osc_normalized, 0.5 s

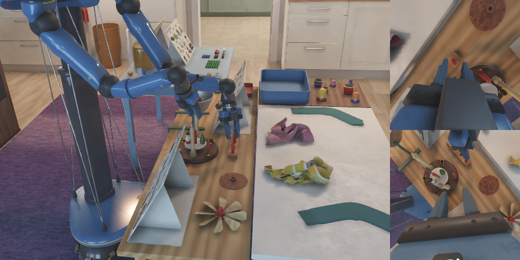R 614 91 269, -4 43 -90, 100 7 0, 35. L 675 268 111, 27 -13 -95, -43 -90 0, 34. Base. Camera 1662 -981 999, -62 63 -47, 73 69 -4

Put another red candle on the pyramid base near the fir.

[0.000, 0.000, 0.000, 0.000, 0.000, 0.000, 0.25, 0.001, -0.008, -0.329, 0.017, -0.008, 0.001, 0.28, 0.000, 0.000, 0.000]
